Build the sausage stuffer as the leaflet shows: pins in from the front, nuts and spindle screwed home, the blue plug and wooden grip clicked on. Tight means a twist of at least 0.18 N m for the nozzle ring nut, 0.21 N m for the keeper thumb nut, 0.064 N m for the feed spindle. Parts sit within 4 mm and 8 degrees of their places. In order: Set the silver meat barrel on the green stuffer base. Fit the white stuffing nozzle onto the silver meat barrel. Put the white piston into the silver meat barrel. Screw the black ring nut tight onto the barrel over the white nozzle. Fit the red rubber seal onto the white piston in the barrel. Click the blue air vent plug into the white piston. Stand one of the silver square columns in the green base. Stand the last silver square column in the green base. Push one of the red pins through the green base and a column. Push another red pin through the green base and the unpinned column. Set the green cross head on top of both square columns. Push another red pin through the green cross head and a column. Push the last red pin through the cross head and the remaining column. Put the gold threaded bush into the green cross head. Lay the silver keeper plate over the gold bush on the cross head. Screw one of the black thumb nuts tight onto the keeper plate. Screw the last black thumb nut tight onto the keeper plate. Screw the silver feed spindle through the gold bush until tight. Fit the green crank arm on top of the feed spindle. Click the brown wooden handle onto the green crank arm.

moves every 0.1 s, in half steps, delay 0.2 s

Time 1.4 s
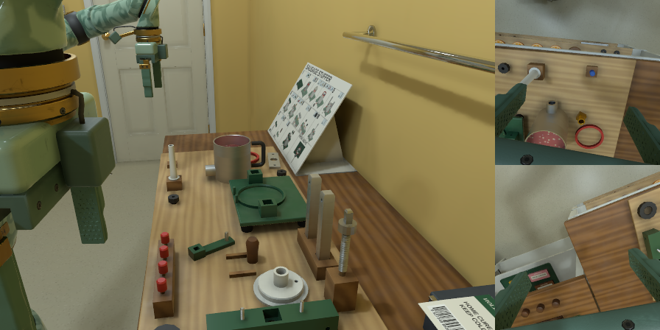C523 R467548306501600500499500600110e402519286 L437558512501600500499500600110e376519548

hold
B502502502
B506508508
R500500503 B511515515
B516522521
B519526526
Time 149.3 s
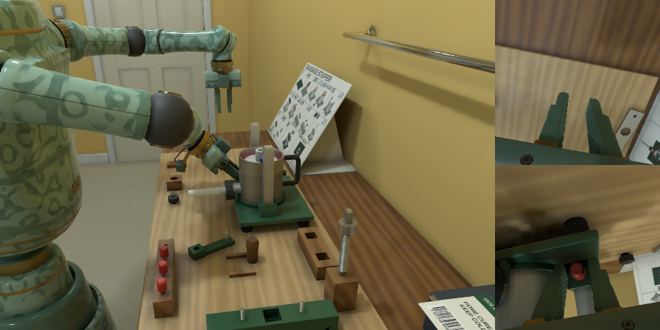C523 R498607477571569512484499599025e467546403 L483585555502600500599498513022e410531570

R464460494
R471460495499502502500
R485464493500502503509
R488472480504504508500
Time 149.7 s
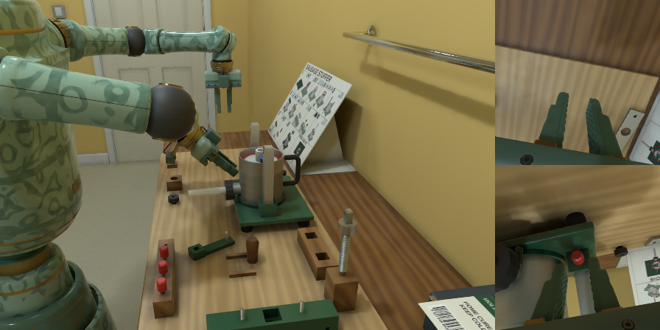C523 R492601476571569512484499599025e468543402 L483585555502600500599498513022e410531570

R489480460506510518500
R486490432510518532500
R481498410516524544500e518488399
R476504393518528554500
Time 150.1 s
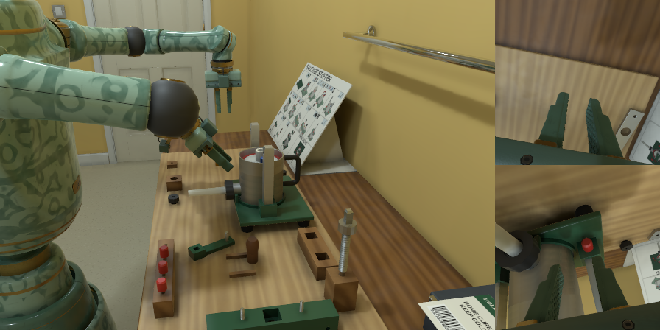C523 R489595468562578511492492599034e471539392 L483585555502600500599498513022e410531570

R472506382520530558500
R470506378521532560500
R470504381522532562500
R470502381522532562500
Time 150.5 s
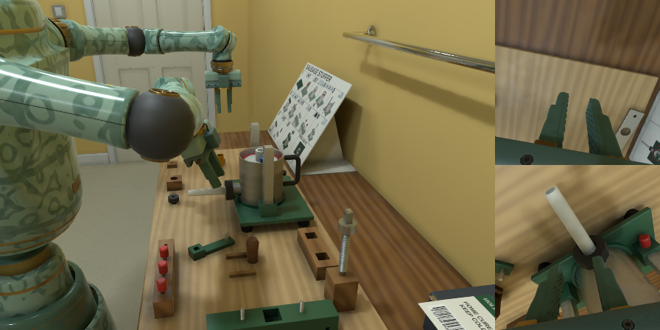C523 R483596443529595515519479596034e471539363 L483585555502600500599498513022e410531570

R469500382521530560500
R471498384522532562500
R472496385522532562500
R472496385521530560500
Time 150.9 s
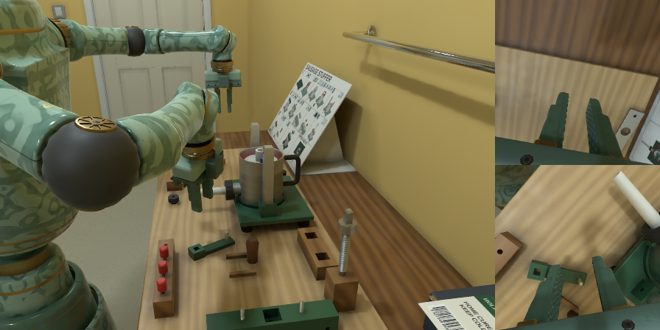C523 R476596418490595530550479584034e457539334 L483585555502600500599498513022e410531570

R474496389522530559500
R476498409518526551500
R479502431514520540500
R482510462510514526500
